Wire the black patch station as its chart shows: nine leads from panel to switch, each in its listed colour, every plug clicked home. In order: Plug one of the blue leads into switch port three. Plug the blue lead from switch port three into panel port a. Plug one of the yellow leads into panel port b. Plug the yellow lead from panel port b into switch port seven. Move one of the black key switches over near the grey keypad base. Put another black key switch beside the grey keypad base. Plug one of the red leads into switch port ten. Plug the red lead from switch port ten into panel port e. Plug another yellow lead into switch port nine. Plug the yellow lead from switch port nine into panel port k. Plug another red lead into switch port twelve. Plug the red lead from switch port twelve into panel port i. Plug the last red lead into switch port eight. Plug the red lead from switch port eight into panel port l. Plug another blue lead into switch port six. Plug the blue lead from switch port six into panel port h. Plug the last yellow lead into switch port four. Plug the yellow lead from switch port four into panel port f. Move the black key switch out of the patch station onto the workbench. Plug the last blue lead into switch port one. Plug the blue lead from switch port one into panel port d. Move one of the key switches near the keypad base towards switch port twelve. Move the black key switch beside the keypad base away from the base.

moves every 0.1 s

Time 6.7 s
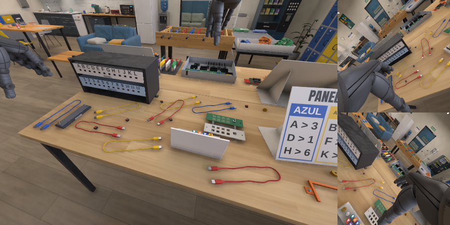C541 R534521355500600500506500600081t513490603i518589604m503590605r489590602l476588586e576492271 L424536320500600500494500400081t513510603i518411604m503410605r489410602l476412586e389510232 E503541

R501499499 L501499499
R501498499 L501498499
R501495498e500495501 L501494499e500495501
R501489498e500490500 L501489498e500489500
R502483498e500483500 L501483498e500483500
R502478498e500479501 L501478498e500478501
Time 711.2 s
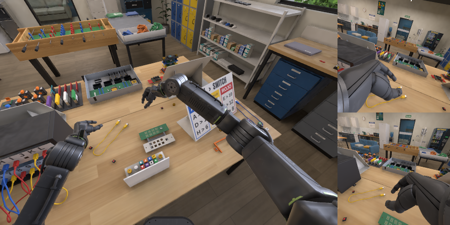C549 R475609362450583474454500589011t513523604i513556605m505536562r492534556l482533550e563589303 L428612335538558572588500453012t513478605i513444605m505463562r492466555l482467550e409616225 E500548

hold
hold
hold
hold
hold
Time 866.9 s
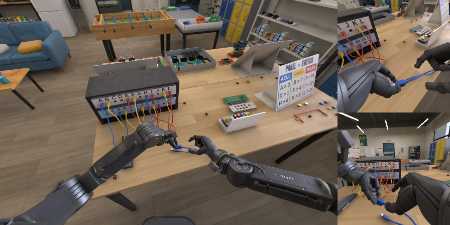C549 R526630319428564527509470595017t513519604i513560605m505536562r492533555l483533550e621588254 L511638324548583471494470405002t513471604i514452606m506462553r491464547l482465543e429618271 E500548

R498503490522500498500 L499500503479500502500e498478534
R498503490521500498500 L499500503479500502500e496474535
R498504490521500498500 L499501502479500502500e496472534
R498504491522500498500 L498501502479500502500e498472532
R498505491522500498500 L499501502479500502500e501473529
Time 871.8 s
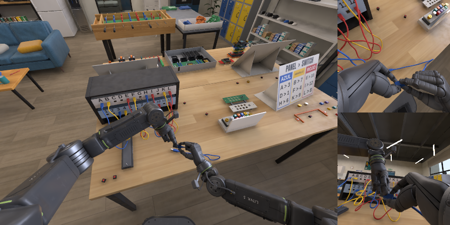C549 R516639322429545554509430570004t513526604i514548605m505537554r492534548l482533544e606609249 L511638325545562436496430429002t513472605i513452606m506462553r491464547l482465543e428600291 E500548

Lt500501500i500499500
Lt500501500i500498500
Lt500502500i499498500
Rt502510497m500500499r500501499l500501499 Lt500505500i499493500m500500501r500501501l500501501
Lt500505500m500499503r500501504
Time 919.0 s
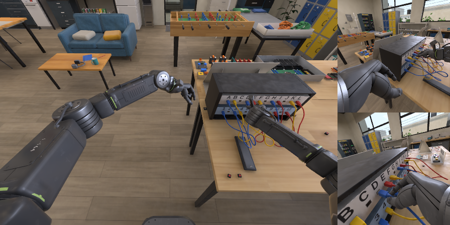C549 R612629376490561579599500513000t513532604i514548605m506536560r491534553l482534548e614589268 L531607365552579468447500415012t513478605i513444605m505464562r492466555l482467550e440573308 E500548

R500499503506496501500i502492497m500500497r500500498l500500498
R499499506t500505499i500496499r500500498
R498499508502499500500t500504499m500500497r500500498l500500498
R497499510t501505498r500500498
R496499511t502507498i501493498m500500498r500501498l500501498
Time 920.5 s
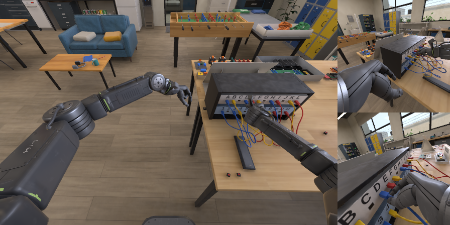C548 R612629380488558581599500514000t511531604i514545604m506538553r492536547l481535543e612590271 L524608363552580469448501414016t513480605i513441605m505463563r492466555l482467550e434573309 E500548

R497498498 L451509478501499502500
Rt502507497i501496498m500500502r500499501l500500501 L446509473501498502500
R498498499t502498499i500504500m500500504r500497503l501498504 L440510467501498503500
R498496497t501492500i499509501m500498507r500498507 L435510464501498503500
R499494493t501491501i499510501m499499507l501499505 L433510463501498503500e442494461
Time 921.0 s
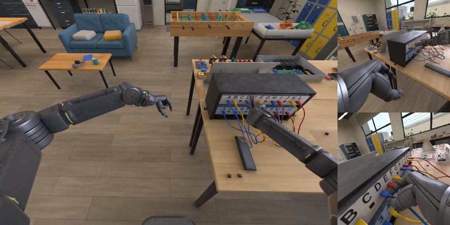C549 R612628378488558581599500515004t513527604i513552605m506536558r492533552l482533547e614590268 L500613350550582473452501413018t513482605i513440605m505463563r492466555l482467550e409573297 E500548

R500491488t500492501i499509501r500500504 L433511463501498503500
R502488483t500497500i500503500m500500502l500500502e512488490 L433511463501498503500
R503484478t500499500m500500501r500500501l500500501 L433511463501498503500
R504480473i500499500r500500501l500500501 L433511463501498503500
R504477467 L434511463501498503500
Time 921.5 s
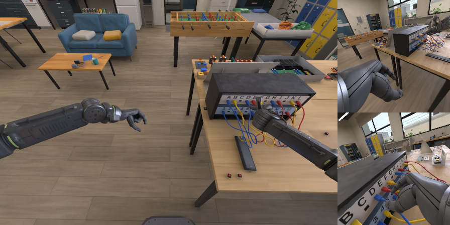C549 R614622369488557581599500515012t513522604i513556605m505536562r492534555l482533550e620584262 L471618335547585477455501411018t513482605i513440605m505463563r492466555l482467550e387570276 E500548

R503475463500498500500 L434512464501498504500
R494479461499491500500 L434512464501498504500
R483484460498483499500 L433511464501498504500
R473488457497476499500 L433511464501498503500
R467489454496472499500 L433511464501498503500
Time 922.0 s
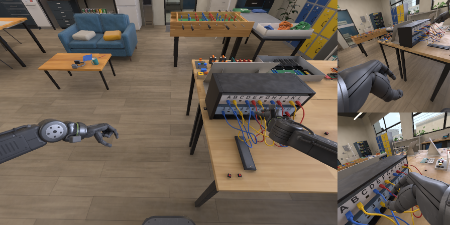C549 R608614352473559576594499535012t513522605i513556605m505536562r492534555l482533550e629570249 L442623320544588481458501409018t513482605i513440605m505463563r492466555l482467550e375561251 E500548

R466489453496471499500 L434512465501498503500
R467490455496472499500 L435511466501498504500
R470491459497474499500 L442510469501498504500
R472491463497476499500 L449508473501498503500
R477493468498479499500 L455508476
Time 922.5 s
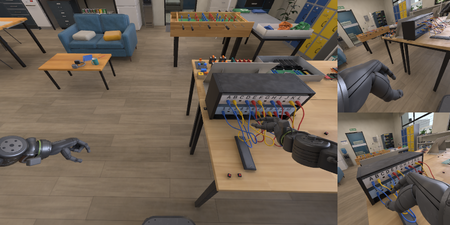C549 R593610334448563557574500567012t513522605i513556605m505536562r492534555l482533550e632548239 L417628307541590484461501408018t513482605i513440605m505463563r492466555l482467550e373550234 E500548

R481494474498483499500e498478487 L459507478501499502500
R488496483499489499500 L472504484e501496485
L486502491
hold
hold
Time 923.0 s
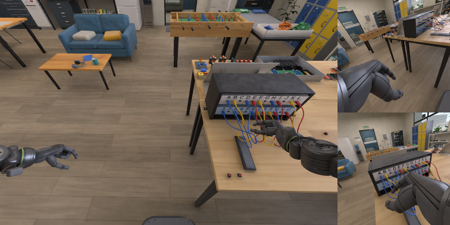C549 R589610328442565550565500576012t513522605i513556605m505536562r492534555l482533550e632542235 L407630302539591485462501407018t513482605i513440605m505463563r492466555l482467550e374548228 E500548

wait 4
L501500499
hold
hold
hold
L500499499
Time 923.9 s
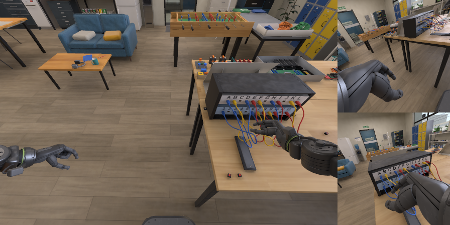C549 R589610328442565549565500576012t513522605i513556605m505536562r492534555l482533550e632542235 L408630302539591484462501408018t513482605i513440605m505463563r492466555l482467550e374548228 E500548

B500497500
B500491500
B500485500
R504501499500500501500 B500478499
B500472499
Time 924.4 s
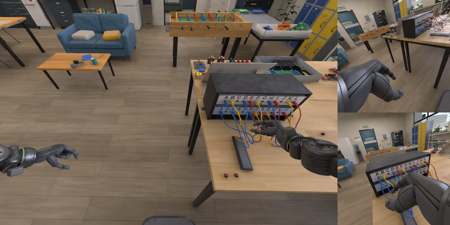C549 R590609328442565550565500576012t513522605i513556605m505536562r492534555l482533550e633542235 L408630302539591484462501408018t513482605i513440605m505463563r492466555l482467550e375548228 E500548

B500466499
B500461499
B500456499
B500452499
B499447499
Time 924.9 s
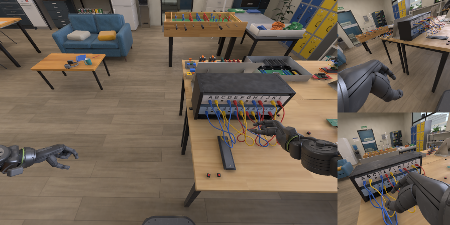C549 R589609328442565549565500576012t513522605i513556605m505536562r492534555l482533550e633542235 L408630302539591484462501408018t513482605i513440605m505463563r492466555l482467550e374548228 E500548

B499443499
R502500498 B500440499
B500437498
B500434498
B500432499
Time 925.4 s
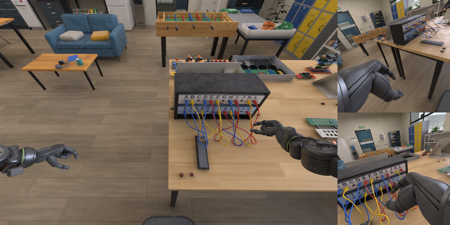C549 R589610328442565549565500576012t513522605i513556605m505536562r492534555l482533550e632542235 L408630302539591484462501408018t513482605i513440605m505463563r492466555l482467550e374548228 E500548

B500431499
L501499499 B499431498
B499431498
B500432499
B500433499
